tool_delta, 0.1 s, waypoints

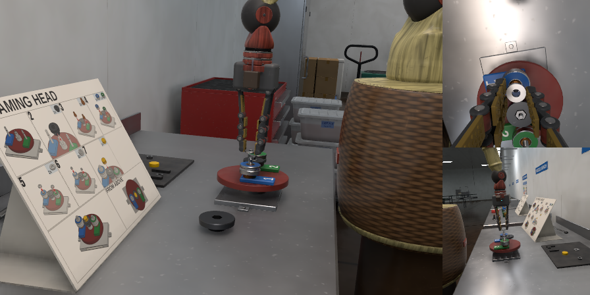R 80 235 1039, 0 100 0, -94 0 33, 25. Camera 373, 1 23 97, 100 -5 0

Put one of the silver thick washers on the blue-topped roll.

R499499509500500500491
